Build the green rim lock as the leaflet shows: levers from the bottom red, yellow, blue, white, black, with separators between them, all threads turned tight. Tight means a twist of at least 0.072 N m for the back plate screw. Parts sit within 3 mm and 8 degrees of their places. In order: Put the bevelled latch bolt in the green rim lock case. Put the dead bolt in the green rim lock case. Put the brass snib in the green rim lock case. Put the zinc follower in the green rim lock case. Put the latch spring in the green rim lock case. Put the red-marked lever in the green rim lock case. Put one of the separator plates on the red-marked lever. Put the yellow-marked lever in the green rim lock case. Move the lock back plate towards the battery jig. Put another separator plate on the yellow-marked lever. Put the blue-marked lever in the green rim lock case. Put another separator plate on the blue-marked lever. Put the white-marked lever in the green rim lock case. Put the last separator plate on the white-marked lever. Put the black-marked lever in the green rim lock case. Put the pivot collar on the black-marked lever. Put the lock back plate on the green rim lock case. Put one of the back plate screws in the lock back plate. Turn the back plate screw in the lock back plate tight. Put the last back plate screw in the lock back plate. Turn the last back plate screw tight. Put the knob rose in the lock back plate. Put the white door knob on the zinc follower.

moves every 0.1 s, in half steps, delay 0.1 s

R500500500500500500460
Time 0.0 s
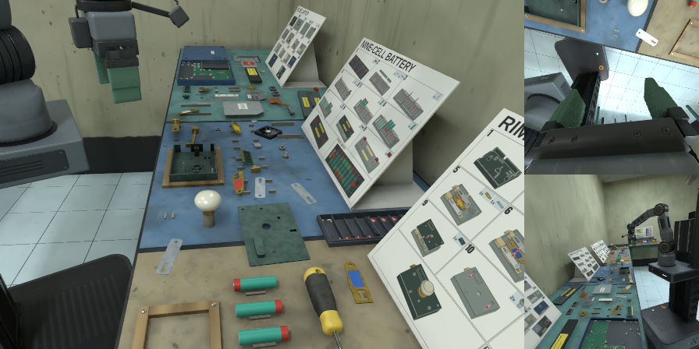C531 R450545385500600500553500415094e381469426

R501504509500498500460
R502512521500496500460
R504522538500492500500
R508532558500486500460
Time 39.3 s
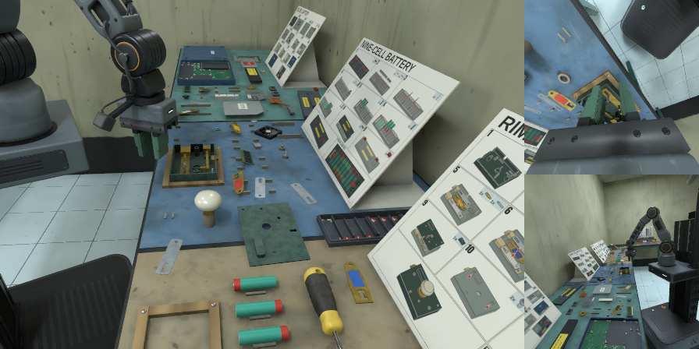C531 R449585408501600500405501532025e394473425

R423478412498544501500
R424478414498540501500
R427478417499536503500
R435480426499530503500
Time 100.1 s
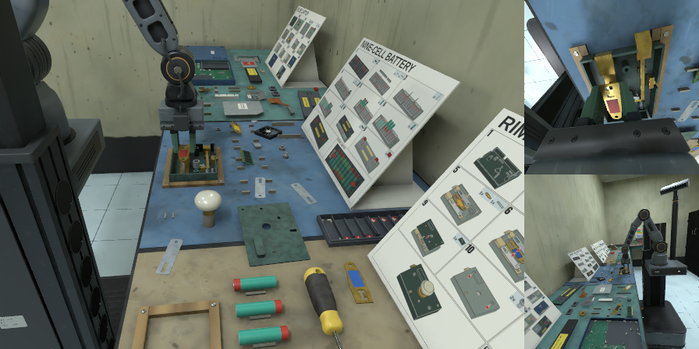C531 R460598440500600500599500515026e417476431

R500508500
R500510500
R500510500
R500510500
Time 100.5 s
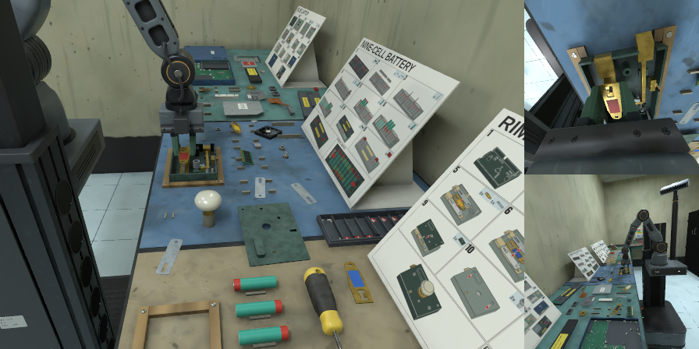C531 R460600440500600500599500515026e419477432

R500510500
hold
R500502500
hold
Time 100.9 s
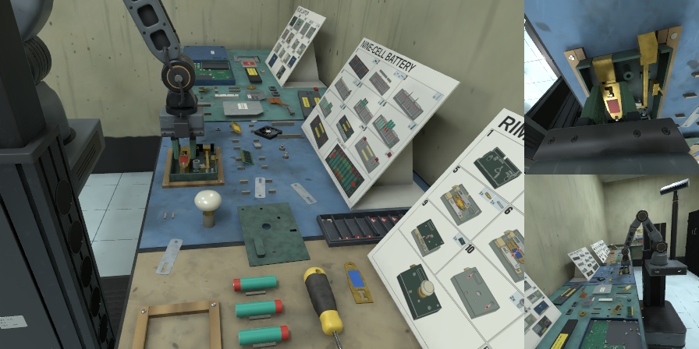C531 R460602440500600500599500515026e421478432

hold
R500506500
R500512500
R500514500
R500512500
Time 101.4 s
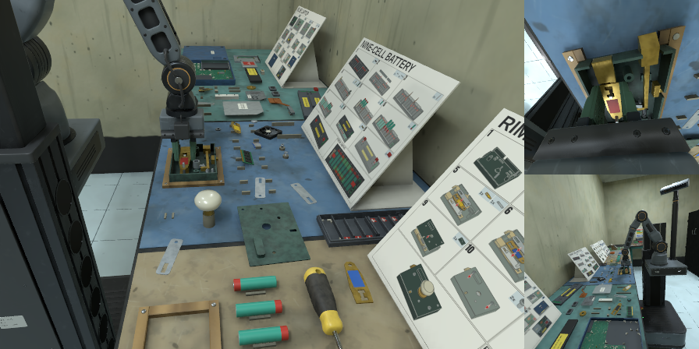C531 R460603440500600500599500515026e422479432

R500508500
hold
hold
R500500500502500499510
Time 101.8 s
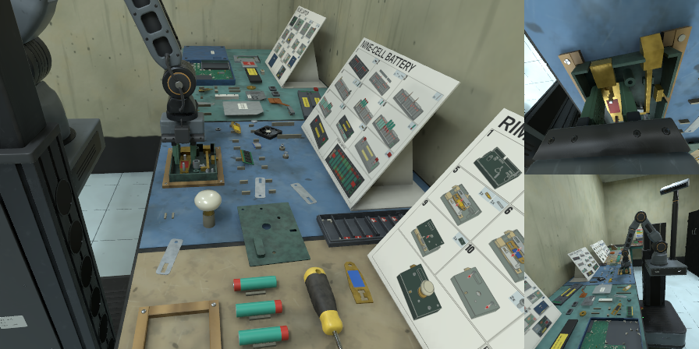C531 R460605440500600500599500515026e423480433

R500500500500500500504
R500500500500500500500
hold
R500498500
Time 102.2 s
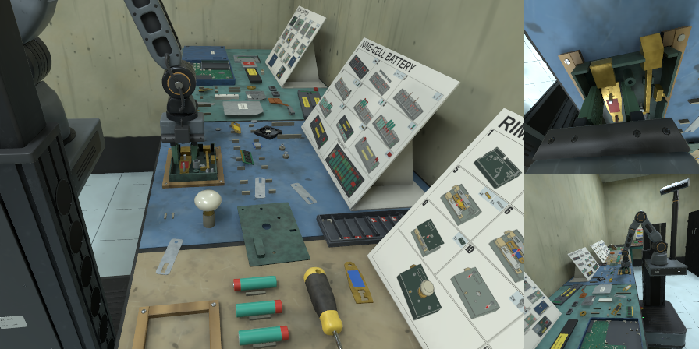C531 R461605440500600500599500515036e424480433

R500488500
R500478500
R499466498
R500460500
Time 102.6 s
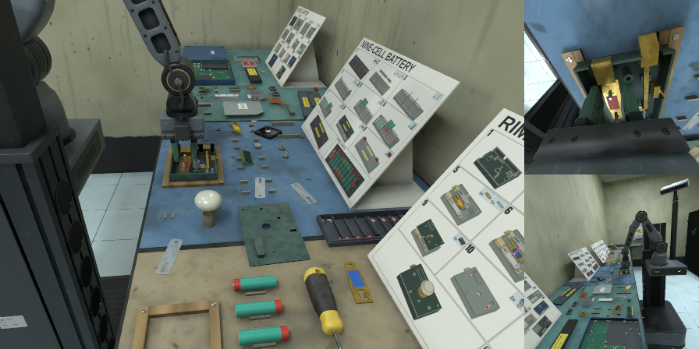C531 R461603440500600500599500515030e421478432

R498466501
R498478501
R500490500
hold
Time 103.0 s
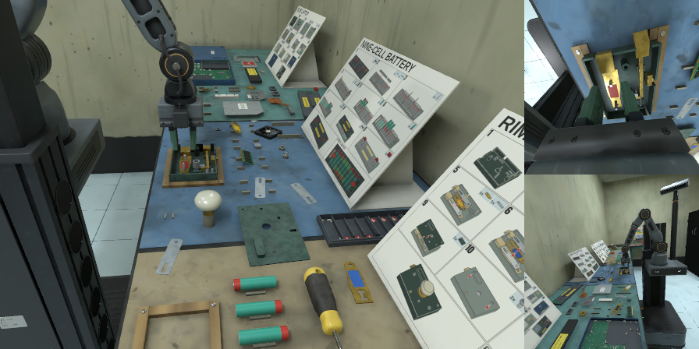C531 R460595440500600500599500515030e415475431

hold
hold
R499496496500508500500
R500492493500520500500
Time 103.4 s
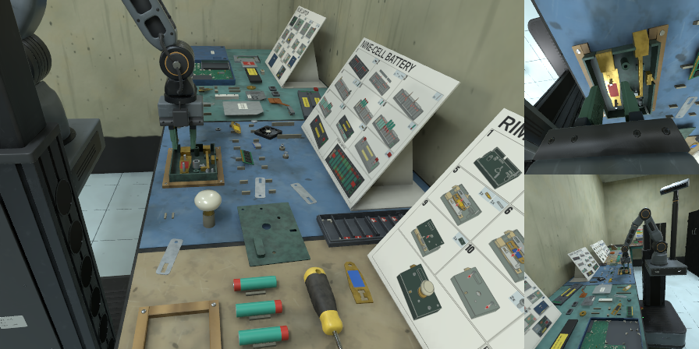C531 R460595440500600500599500514030e414475431

R500488486500536500500
R499486481500550500500
R498484479500558500500
R499486481498560501500
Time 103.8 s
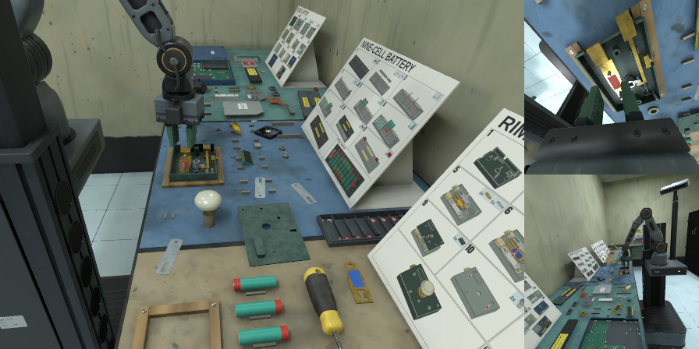C531 R460592436500600501599500483030e412474429

R499488481498560501500
R500488483500560500500
R499490484500560500500
R499490484500562500500
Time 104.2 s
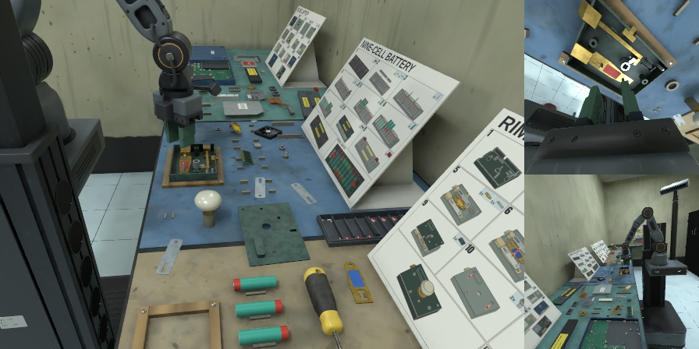C531 R460589432500600500580500440030e409472428

R499490484500562500500
R499490484500560500500
R500492486500560500500
R500492486500562500500
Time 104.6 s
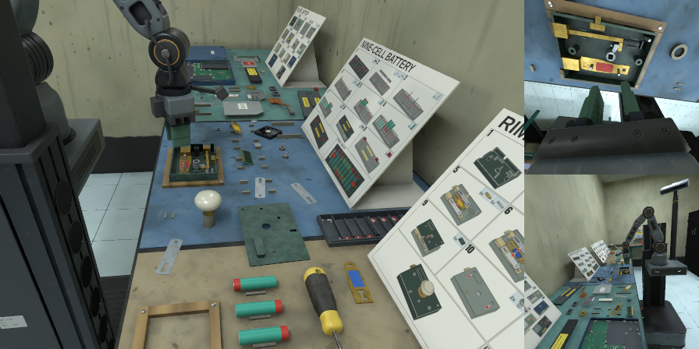C531 R460587428500600500544500410030e407472426

R500490486500562500500
R500490486500562500500
R500490486500562500500
R500492486501560502500
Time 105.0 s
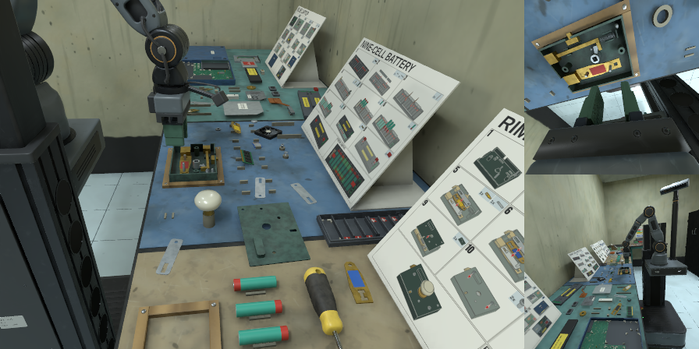C531 R460585425500600500497500400030e405471425

R500492486501560502500
R500490483498562501500
R499490484498562501500
R499490484500560500500
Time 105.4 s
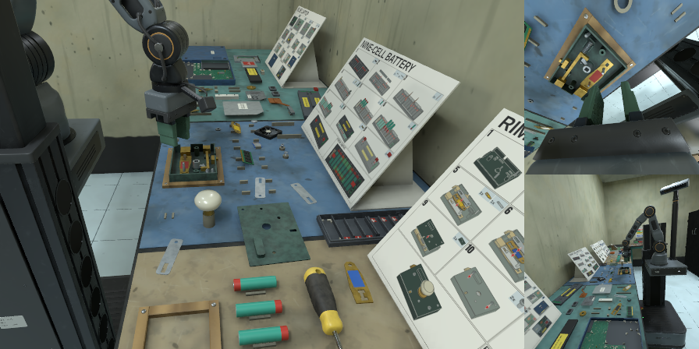C531 R460583422500600500452500412030e404471424

R499492484500560500500
R499490484500562500500
R500490483500562500500
R500490483500560500500
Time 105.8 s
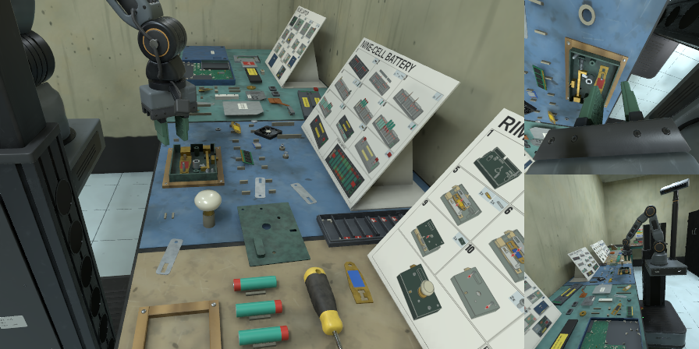C531 R460581418500600501417500444030e402470423

R499488481498560501500
R498486479498560501500
R498488479500556500500
R501488480500550500500
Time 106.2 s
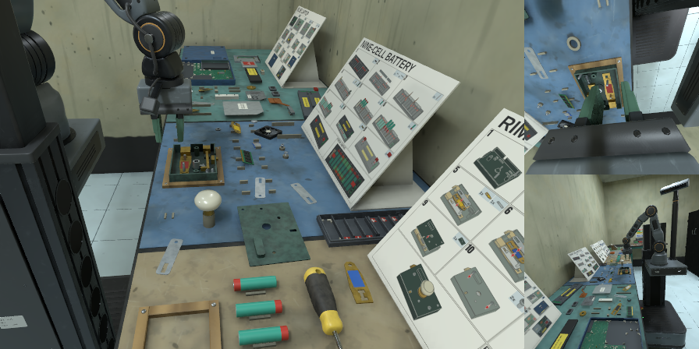C531 R459578414500600500401500487030e400470423

R502490484500536500500
R499494491500518500500
R499498496500508500500
R499500498
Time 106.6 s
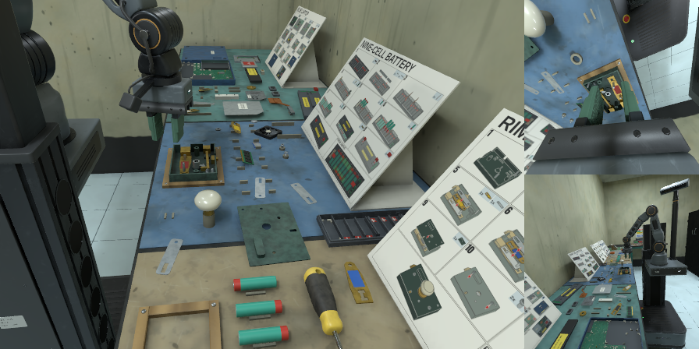C531 R459577411500600501401500510030e398469422

hold
hold
hold
B493500500
B481500501
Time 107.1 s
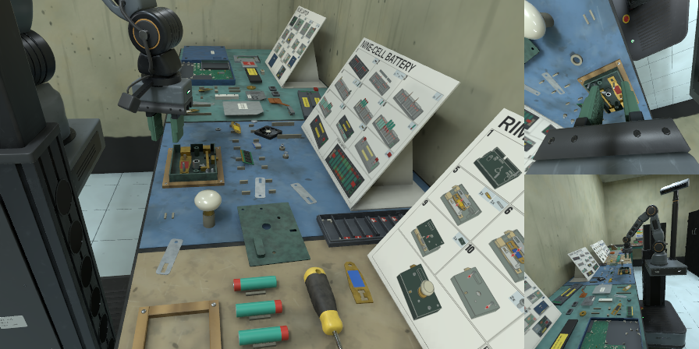C531 R459577411500600501401500511030e398469422

B468500502
B457500502
B449500503
B443500504
